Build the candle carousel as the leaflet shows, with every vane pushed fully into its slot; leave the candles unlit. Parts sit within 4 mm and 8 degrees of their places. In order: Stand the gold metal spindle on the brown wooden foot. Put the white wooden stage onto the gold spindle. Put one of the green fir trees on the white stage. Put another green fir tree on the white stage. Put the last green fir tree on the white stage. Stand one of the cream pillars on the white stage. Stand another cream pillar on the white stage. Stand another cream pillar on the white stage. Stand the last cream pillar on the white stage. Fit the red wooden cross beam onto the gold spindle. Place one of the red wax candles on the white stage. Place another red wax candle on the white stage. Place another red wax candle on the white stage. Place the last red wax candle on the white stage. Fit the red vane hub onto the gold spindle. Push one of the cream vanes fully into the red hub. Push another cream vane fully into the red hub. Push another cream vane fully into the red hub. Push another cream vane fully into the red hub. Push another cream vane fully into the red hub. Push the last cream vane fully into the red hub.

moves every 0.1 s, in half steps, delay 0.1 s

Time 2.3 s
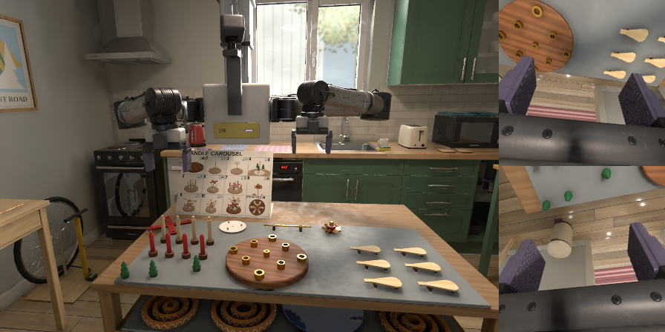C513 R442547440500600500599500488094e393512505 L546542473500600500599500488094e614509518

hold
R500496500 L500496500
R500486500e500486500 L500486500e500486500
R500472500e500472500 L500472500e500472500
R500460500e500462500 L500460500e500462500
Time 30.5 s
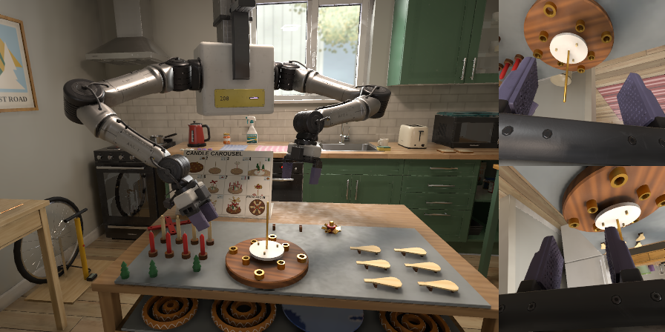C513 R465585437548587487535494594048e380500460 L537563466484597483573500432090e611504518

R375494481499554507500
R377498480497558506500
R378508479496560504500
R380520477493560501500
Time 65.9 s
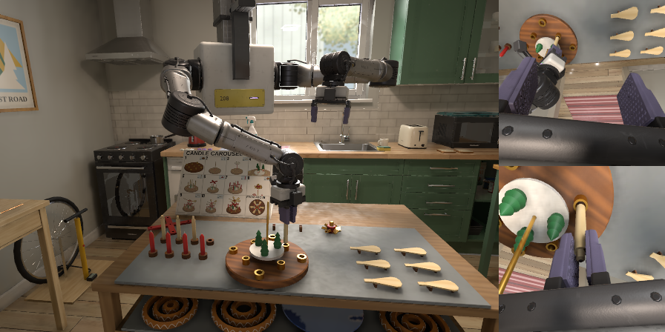C513 R526591453500600500586500552012e453509451 L563520485492599492590503457090e629479542

R499510499
R500510500
R501510501
R500510500
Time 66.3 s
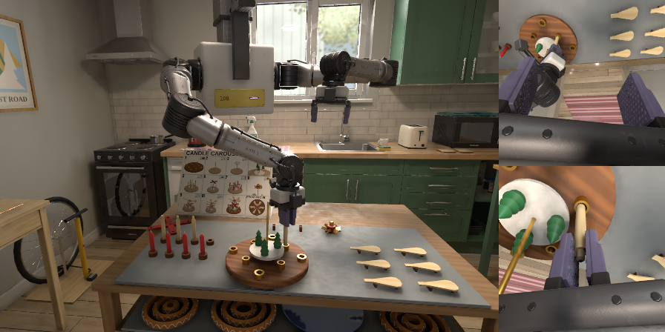C513 R526594452500600500586500552012e453510451 L563520485493599492590503457090e629479542

R499510499
R499508499
R500508500
R500510500
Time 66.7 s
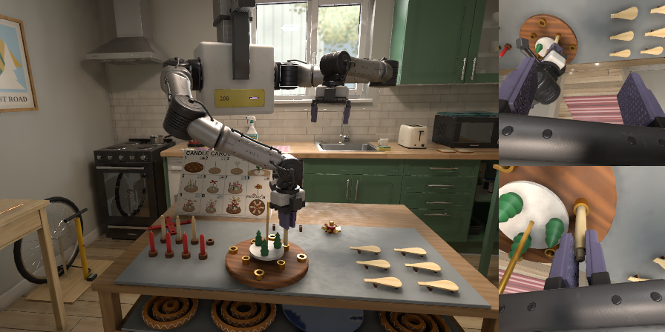C513 R526596452500600500586500552012e453512452 L563520485493599492590503457090e629479542

R500510500
R500510500
hold
hold
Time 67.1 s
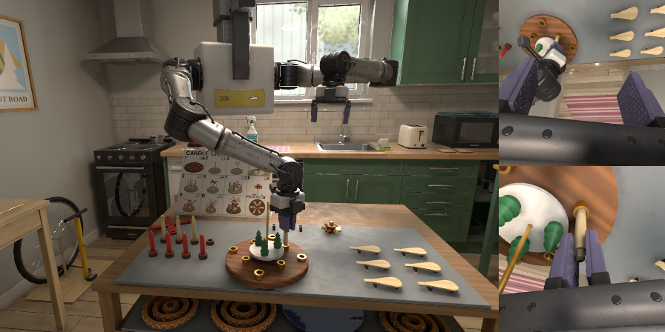C513 R526598452500600500586500552012e453513452 L563520485493599492590503457090e629479542

hold
hold
R500502500500500500516
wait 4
R500500500
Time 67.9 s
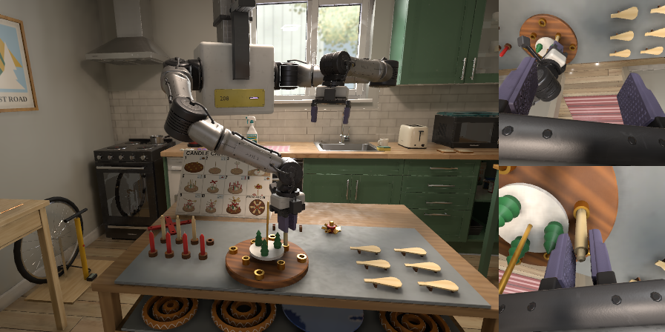C513 R526598452500600500586500552023e453513452 L563520485492599492590503457090e629479542

hold
hold
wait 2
R500478500
R497454503e490468485
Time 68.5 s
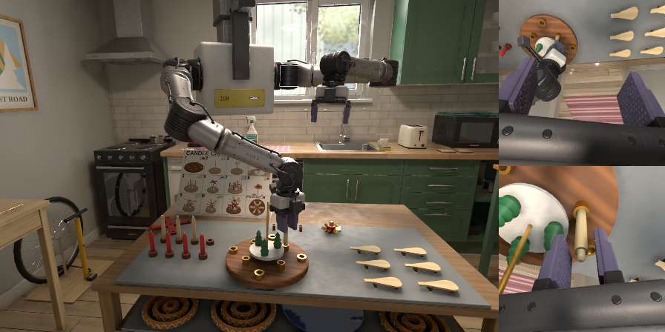C513 R526598452500600500586500552028e453513452 L563520485492599492590503457090e629479542

R489428511500498500500e476452476
R475412526500494500508e463444472
R448412542500490500500e445442471
R424422549501488501500e428446474
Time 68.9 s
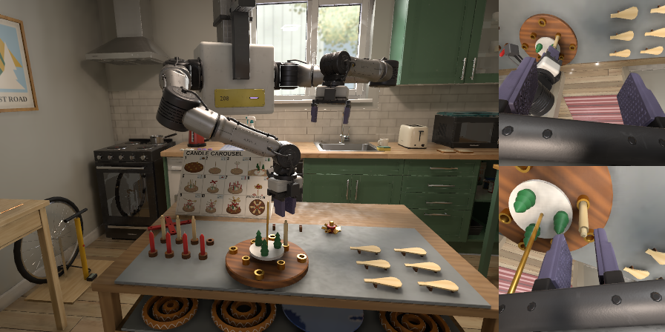C513 R523583455500600500584500554028e448504448 L563520485492599492590503457090e629479542

R399448543501490501500e409462481
R380478534501494501500e394472488
R369500525501496501500
R367510521501496501500
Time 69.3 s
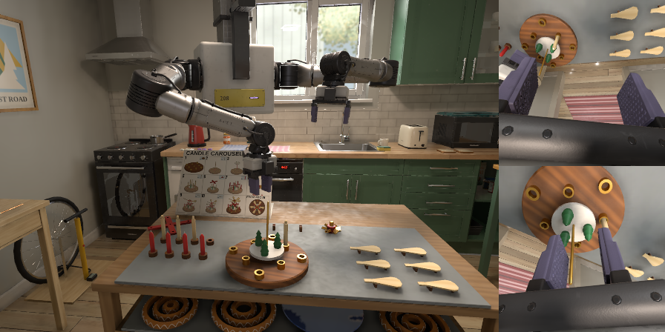C513 R502571464500600500580500559036e429495443 L563520485492599492590503457090e629479542

R369520520501496501500
R370528521501496501500
R373534524e387500535
R376540524
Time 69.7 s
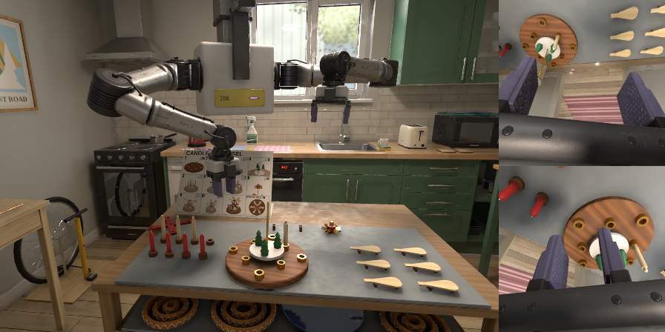C513 R473575469500600500579500562036e402495448 L563520485492599492590503457090e629479542

R380544525
R386546528500500500500e390520569
R403544525e409516565
R424542518e441510549
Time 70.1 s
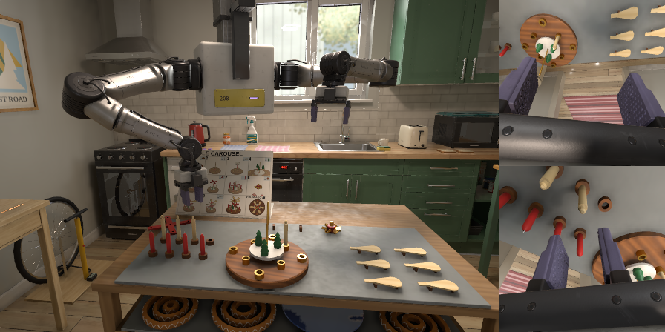C513 R447584475500600500578500562036e378497460 L563520485492599492590503457090e629479542

R458542506
R483538503
R499522501
hold
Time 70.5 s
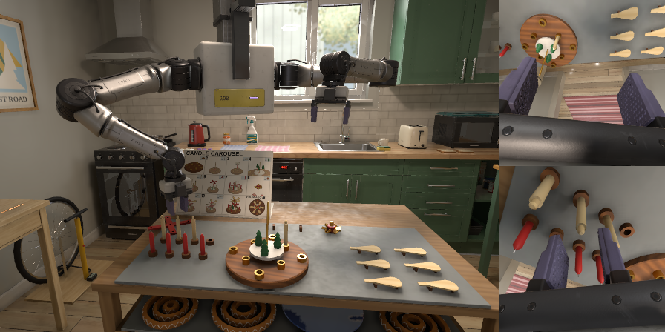C513 R436594477500600500578500562036e370500467 L563520485492599492590503457090e629479542

R500500497
hold
R500502500
R501514499
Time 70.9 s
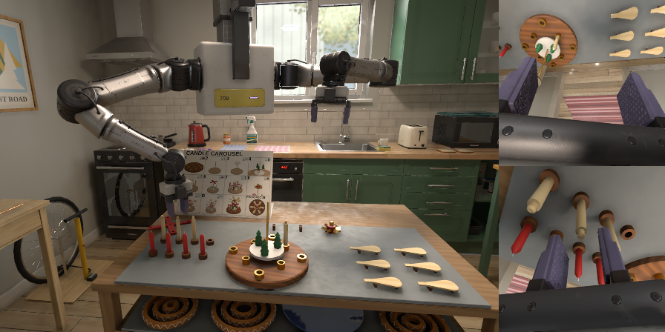C513 R436594477500600500578500562036e371500467 L563520485492599492590503457090e628479542

R503526497
R501530499
R500530500
R500524500
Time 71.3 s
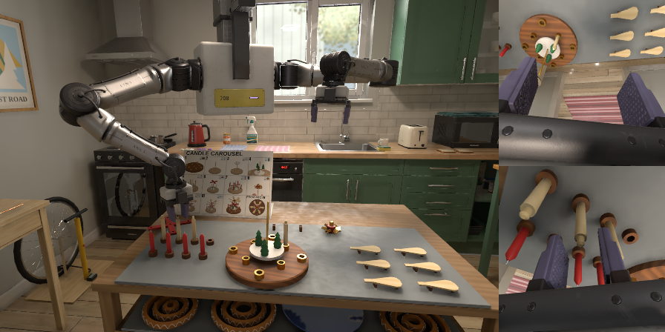C513 R436599477500600500578500562036e372503466 L563520485493599492590503457090e628479542

R500518500
hold
R500502500
R500500500500500500471
